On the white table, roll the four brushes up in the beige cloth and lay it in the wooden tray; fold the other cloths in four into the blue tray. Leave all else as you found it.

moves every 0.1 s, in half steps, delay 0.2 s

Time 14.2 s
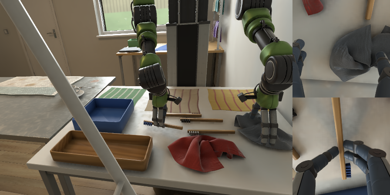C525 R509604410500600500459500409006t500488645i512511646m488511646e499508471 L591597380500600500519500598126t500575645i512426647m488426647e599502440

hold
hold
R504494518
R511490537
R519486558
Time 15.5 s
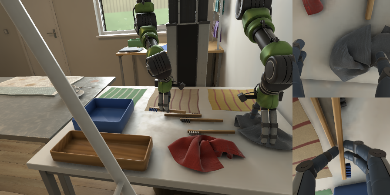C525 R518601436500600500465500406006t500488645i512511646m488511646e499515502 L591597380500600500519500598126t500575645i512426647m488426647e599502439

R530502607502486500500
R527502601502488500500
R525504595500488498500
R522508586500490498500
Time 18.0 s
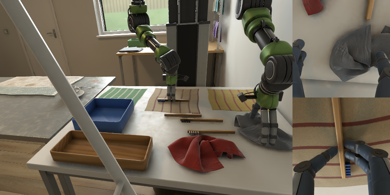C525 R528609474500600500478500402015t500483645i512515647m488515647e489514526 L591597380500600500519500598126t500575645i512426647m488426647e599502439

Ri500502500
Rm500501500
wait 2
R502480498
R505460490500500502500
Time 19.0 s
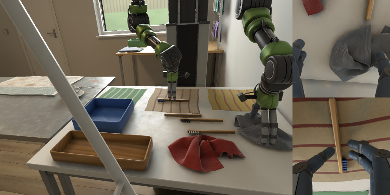C525 R530603470500600500478500402023t500479645i512520647m488520647e490514524 L591597380500600500519500598126t500575645i512426647m488426647e599502439

R525494382500494500500
R525500382500492500500
R522504392500492500500
R519508405498494500500
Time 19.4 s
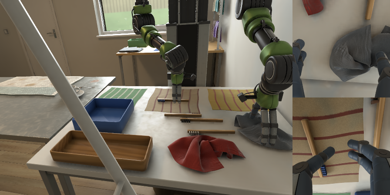C525 R534601450500600500481500402023t500479645i512520647m488520647e499516507 L591597380500600500519500598126t500575645i512426647m488426647e599502439

R513514425498494500500
R509522443
R503518466
hold
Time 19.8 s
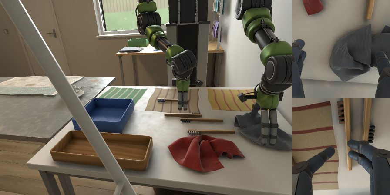C525 R536604436500600500484500401023t500479645i512520647m488520647e504514492 L591597380500600500519500598126t500575645i512426647m488426647e599502440

hold
hold
hold
R500504502t500501500i500498500m500498500
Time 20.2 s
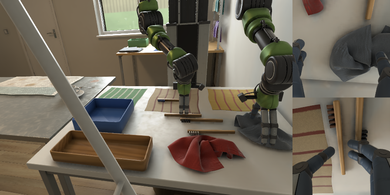C525 R536605433500600500484500401023t500479645i512520647m488520647e505513490 L591597380500600500519500598126t500575645i512426647m488426647e599502440

R500508502t500505499i500496499m500496499
R500512502t500501500i500499500m500498500
R500514504t500505499i500496499m500496499
R500514504t500499500i500500501m500501500
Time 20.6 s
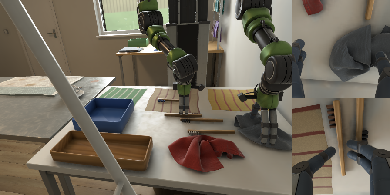C525 R536606433500600500484500401018t500482645i512518646m488517646e506513489 L591597380500600500519500598126t500575645i512426647m488426647e599502439

R500514504i500501500
R500514504t500498501
R500512502t500499501i500501500
hold
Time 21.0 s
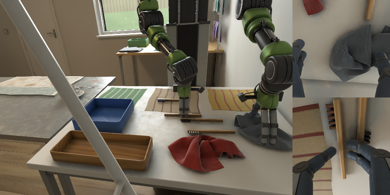C525 R536609434500600500484500401019t500481645i512518646m488518646e506513488 L591597380500600500519500598126t500575645i512426647m488426647e599502440

hold
hold
Rt500505500i500496500m500497500
Ri500495500m500496500
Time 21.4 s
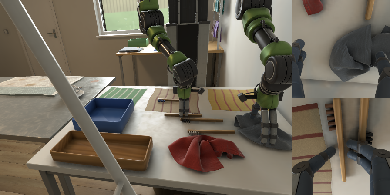C525 R536610434500600500484500401020t500481646i512518646m488518646e506513487 L591597380500600500519500598126t500575645i512426647m488426647e599502440

Rt500506500i500495500m500496500
Rt500506500i500495500m500496500
Rt500506500i500495500m500496500
Rt500501500i500499500m500496501
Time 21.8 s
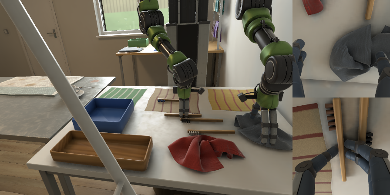C525 R536610434500600500484500401009t500487646i512513647m488514646e506513487 L591597380500600500519500598126t500575645i512426647m488426647e599502440

Rt500503498i500498499m500499499
Rt500508496i500494497m500496498
Rt500512495i500491497m500493497
Ri500491497m500492497
hold
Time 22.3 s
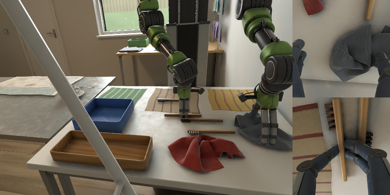C525 R536610434500600500484500401007t500489645i512513647m488513647e506513487 L591597380500600500519500598126t500575645i512426647m488426647e599502439

hold
R498488504
R498476504
R497468506
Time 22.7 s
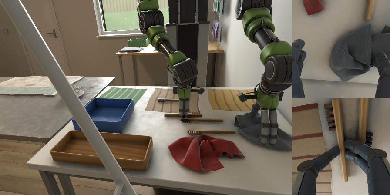C525 R536610434500600500484500401006t500490645i512513647m488513646e506513488 L591597380500600500519500598126t500575645i512426647m488426647e599502440

R497468512
R494472524
R491474535
R487478549
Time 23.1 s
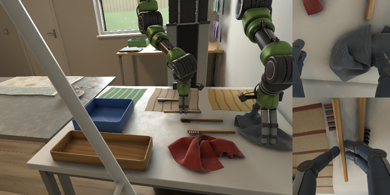C525 R536604435500600500484500401006t500490645i512513647m488513646e505514492 L591597380500600500519500598126t500575645i512426647m488426647e599502440

R485482557
R482490563500502500500
R482496565500504500500
R484500565500506500500
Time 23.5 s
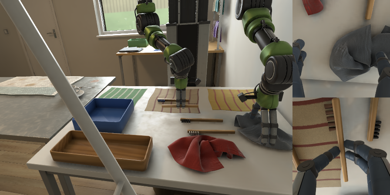C525 R534601444500600500484500401006t500490645i512513647m488513646e501515502 L591597380500600500519500598126t500575645i512426647m488426647e599502439

R486502565500506500500
R486502563500506500500
R488502561502506500500
R491502555
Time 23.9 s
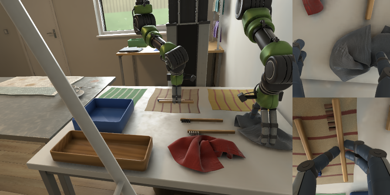C525 R531602455500600500481500402006t500490645i512513647m488513647e496515513 L591597380500600500519500598126t500575645i512426647m488426647e599502439

R493504552500504500500
R496510544
R498516538500502498500
R499522530
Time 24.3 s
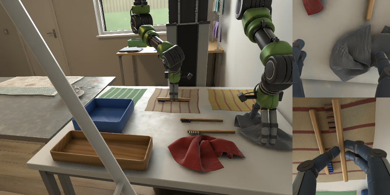C525 R530602464500600500478500402006t500490645i512513647m488513647e493515520 L591597380500600500519500598126t500575645i512426647m488426647e599502439

R500522524
R499516516t500509496i500490496m500491496
hold
R500502504
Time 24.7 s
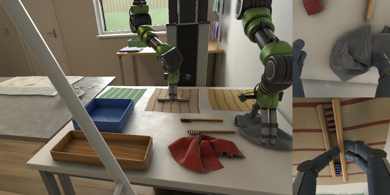C525 R530606468500600500478501402006t500490645i512513647m488513646e492514522 L591597380500600500519500598126t500575645i512426647m488426647e599502439

hold
hold
R500500502t500505498i500495498m500496498
R500502502t500501500i500499500m500500501
Rt500499500i500502500m500501500
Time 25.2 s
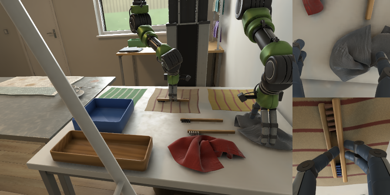C525 R530606468501600500478501402006t500489645i512512647m488513646e492514522 L591597380500600500519500598126t500575645i512426647m488426647e599502439

Rt500497500i500503500m500503500
Rt500496499i500504499m500503499
Rt500497500i500503500
Rt500497500i500501500m500501500
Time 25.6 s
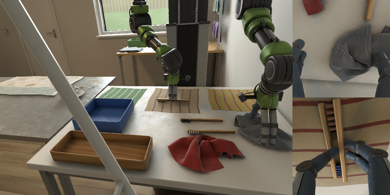C525 R530607468501600500478501402012t500486645i512515647m488516646e492514522 L591597380500600500519500598126t500575645i512426647m488426647e599502439

hold
Rt500498500
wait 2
R504484496500500502500
R507470491
R514466479498500502500
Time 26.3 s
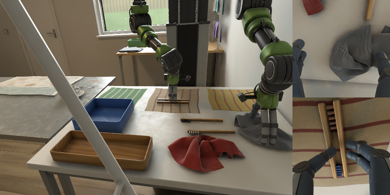C525 R530607468501600500478501402017t500483645i512517647m488517646e492514522 L591597380500600500519500598126t500575645i512426647m488426647e599502439

R519472468t500495500i500504500m500504500
R529480450
R536486435i500504500
R541490424t500499500
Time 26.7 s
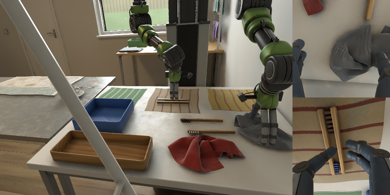C525 R532602464499600500478500402021t500480645i512518647m488518646e493515518 L591597380500600500519500598126t500575645i512426647m488426647e599502439

R542494418
R544496414500498500500
R545498410
R545500410500496500500
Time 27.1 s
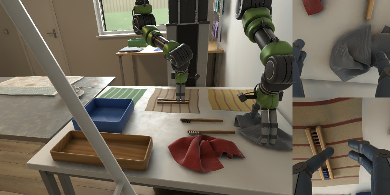C525 R539600451499600500478500402026t500478645i512521647m488521646e500515505 L591597380500600500519500598126t500575645i512426647m488426647e599502439

R542502412500494500500
R538504417
R533504425498496500500
R528506438498496500500
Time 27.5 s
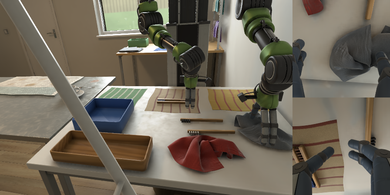C525 R546601435499600500481500402026t500478645i512521647m488521646e508513488 L591597380500600500519500598126t500575645i512426647m488426647e599502439

R523508450
R517518463
R511526473
R505522484
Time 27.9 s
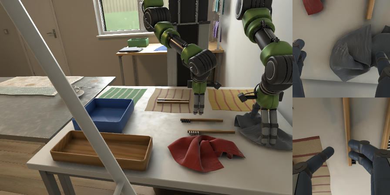C525 R551602424499600500483500402026t500478645i512521647m488521646e514508476 L591597380500600500519500598126t500575645i512426647m488426647e599502440

hold
hold
hold
hold
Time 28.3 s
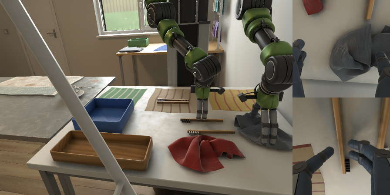C525 R552606421499600500483500402026t500478645i512521647m488521646e517506471 L591597380500600500519500598126t500575645i512426647m488426647e599502440

R498502502t500502499i500498499
R498506502500498500500t500505499i500496499m500497500
R498510502t500501500i500499500m500499500
R500512504500498498500t500504499i500497499m500497499
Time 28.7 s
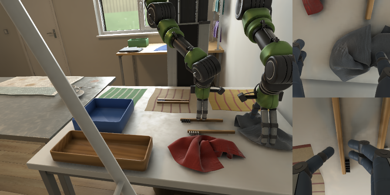C525 R552606421499600499483499401023t500480645i512519646m488520646e517505471 L591597380500600500519500598126t500575645i512426647m488426647e599502440

R500514504t500500501i500500501m500499500
R500514504t500499501m500500501
R498512504
R498510502
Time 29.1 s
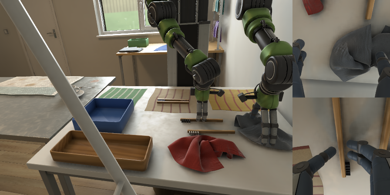C525 R552609421500600500484500401020t500481645i512519647m488519646e518504469 L591597380500600500519500598126t500575645i512426647m488426647e599502440

hold
hold
hold
hold
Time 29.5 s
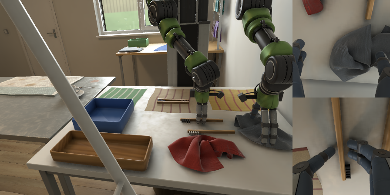C525 R552610421500600500484500401022t500480646i512519647m488519647e518503467 L591597380500600500519500598126t500575645i512426647m488426647e599502440

Rt500505500i500494500m500494500
hold
Rt500506500i500494500m500494500
Rt500506500i500494500m500494500
Rt500506500i500494500m500494500
Rt500501499i500498499m500498499
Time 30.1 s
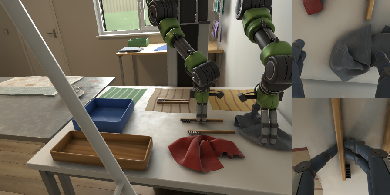C525 R552610421500600500484500401010t500486646i512513647m488513647e518503467 L591597380500600500519500598126t500575645i512426647m488426647e599502440

Rt500505498i500496498m500496498
Rt500509495i500493496m500493496
Rt500512495i500491496m500491496
hold
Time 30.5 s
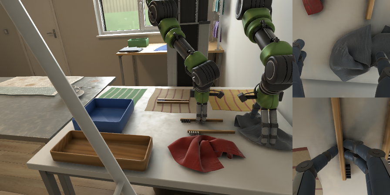C525 R552610421500600500484500401007t500487646i512511647m488511647e518503467 L591597380500600500519500598126t500575645i512426647m488426647e599502440

Rt500510496
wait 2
R500488504 L495496508t500491500i500509500m500509500
R499478506 L493494511t500488500i500512500m500512500
R497470508 L489492515t500489500i500511500m500511500
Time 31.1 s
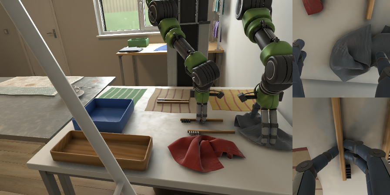C525 R552610421500600500484500401006t500488645i512511647m488511647e518504468 L591597380500600500519500598126t500573646i512428647m488428647e599502440

R497470510 L486490517t500489500i500511500m500511500
R493474515 L484490519t500489500i500511500m500511500
R490476521 L484490519t500489500i500511500m500511500
R483480533 L482490518t500489500i500511500m500511500
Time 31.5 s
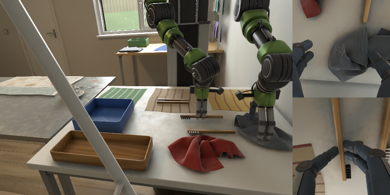C525 R552605423500600500484500401006t500488645i512511647m488511647e516507473 L589596383500600500519500598096t500558646i512444647m488444647e599504443

R478482540 L480492520t500489500i500511500m500511500
R473484548 L478494520t500489500i500511500m500511500
R469486553 L476496518t500489500i500511500m500511500
R467490557 L474498520500498500500t500489500i500512500m500512500
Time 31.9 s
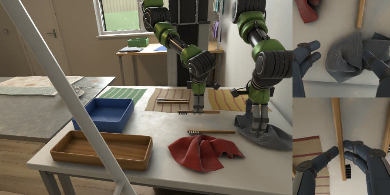C525 R549602428500600500484500401006t500488645i512511647m488511647e511511482 L586595386500600500519500598070t500544646i512457647m488457647e598506447

R467494557 L470498519t500488500i500512500m500512500
R467496555 L468500519500498500500t500487500i500512500m500512500
R465498555502502500500 L466500519500498500500t500494500i500505500m500505500
R463500553 L466500519500496500500t500492498i500507499m500507499
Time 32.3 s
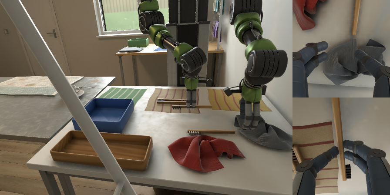C525 R543601438500600500484500401006t500488645i512511647m488511647e505514494 L581594389500600500519500598042t500530646i512471647m488471647e597507450

R463500553502504500500 L466500521t500496500i500504500m500504500
R463500553500504500500 L464502521t500494498i500505499m500505499
R463500553500504500500 L464504521500498500500t500485495i500511497m500511497
R465502551 L462504519500496502500t500497499i500503499m500503499
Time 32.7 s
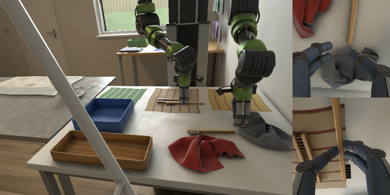C525 R537601447500600500482500402006t500488645i512511647m488511647e500515503 L575595392501600500517500599029t500523645i512477647m488477647e595508452

R467502549500504500500 L464504519t500493498i500506498m500506498
R470502545 L464504517t500507503i500497502m500497502
R474502544 L466504517500498500500
R478504540500502502500 L466504515
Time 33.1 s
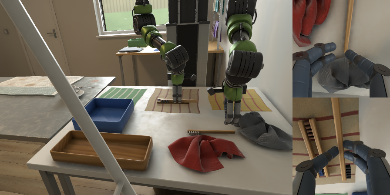C525 R531601455500600500480500402006t500488645i512511647m488511647e496515513 L569596395500600500515500599016t500516643i512483645m488483645e594508453

R482506539 L471504513500496500500t500503501
R487512533500502500500 L473506512i500499500m500499500
R489516529 L475506512
R494520526 L477508510498498500500
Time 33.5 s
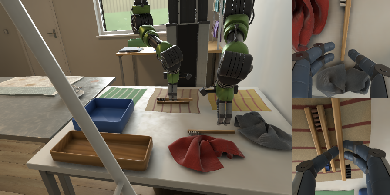C525 R528602461500600500479500402006t500488645i512511647m488511647e494515519 L563597397500600500513500599025t500522645i512480647m488480647e592508453

R494520524 L479508510
R497514516 L483512508
L485516509
L487520507
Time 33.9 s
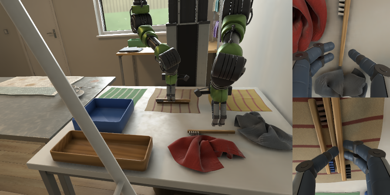C525 R527606465500600500478500402006t500488645i512511647m488511647e493515521 L559598398500600500513500599026t500522646i512479647m488479647e590507453

L487522507
L489522505
L489520505
L491520505
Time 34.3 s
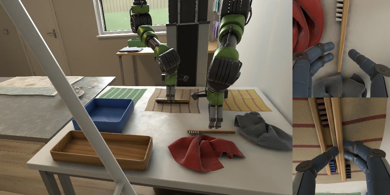C525 R526606465500600500478500402006t500488645i512511647m488511647e493515521 L557602399500600500513500599026t500522646i512479647m488479647e588506451

L494516503
L496510502
hold
hold
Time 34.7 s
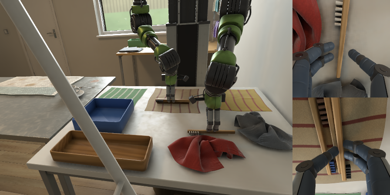C525 R526606465500600500478500402006t500488645i512511647m488511647e493515521 L556605399500600500513500599026t500522646i512479647m488479647e587505448

hold
hold
hold
L502498504
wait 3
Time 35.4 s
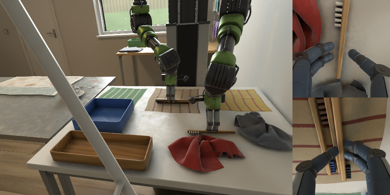C525 R526606465500600500478500402006t500488645i512511647m488511647e493515521 L556606400500600500513500599026t500522646i512479647m488479647e587505449

R502500500 L500502502t500499500i500501500m500501500
R502502500 L500506502
L500510500
R500502500t500507497i500493497m500494497 L502512500
Rt500503499i500498499m500498499 L502514500
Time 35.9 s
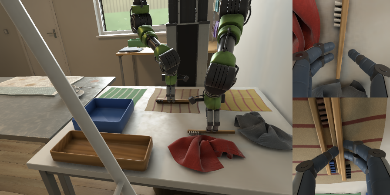C525 R527606465500600500478500402006t500488645i512511647m488511647e493515521 L556606400500600499513500599024t500521645i512480647m488480647e586504448

Rt500499500i500501500m500501500 L502514502
Rt500498500i500502500m500502500 L500512502
Rt500497500i500503500m500503500 L502510502502500502500
Rt500496500i500504500m500504500
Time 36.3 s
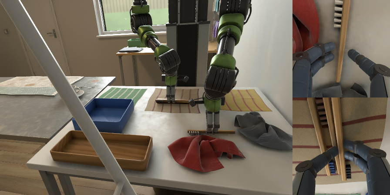C525 R526606465500600500478500402009t500486645i512513647m488513647e493515520 L556609400500600500513500599024t500521645i512480647m488480647e585503445

Rt500497500
hold
hold
Lt500495500i500505500m500505500
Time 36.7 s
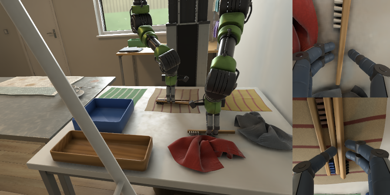C525 R526606465500600500478500402016t500483645i512516647m488516647e493515520 L556610399499600500513500599024t500521645i512480647m488480647e585502444

hold
Lt500495500i500505500m500505500
Lt500495500i500505500m500505500
Lt500495500i500505500m500505500
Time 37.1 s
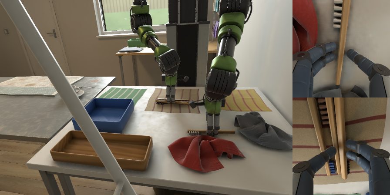C525 R527606465500600500478500402017t500482645i512517647m488517647e493515520 L556610400499600500513500599016t500517645i512484647m488484647e585502444

Lt500495500i500505500m500505500
Lt500499500i500503500m500503500
Lt500496498i500503498m500503498
L500500502t500492496i500506497m500506497
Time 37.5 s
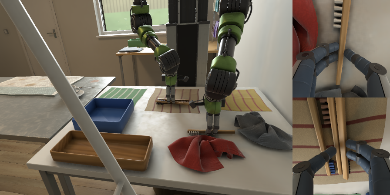C525 R527606465500600500478500402017t500482645i512517647m488517647e493515520 L556610399499600500513500599008t500513646i512488647m488488647e585502444

Lt500488494i500508496m500508496
Lt500490496
hold
hold
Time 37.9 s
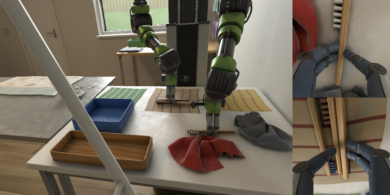C525 R526606465500600500478500402017t500482645i512517647m488517647e493515520 L556610400499600500513500599006t500512645i512488646m488488646e585502443

R498484502 L502484502i500508497m500508497
R496472502t500496500i500504500m500504500 L502472504
R490468503t500488500i500511500m500511500 L501464508
R481472506t500489500 L499466512
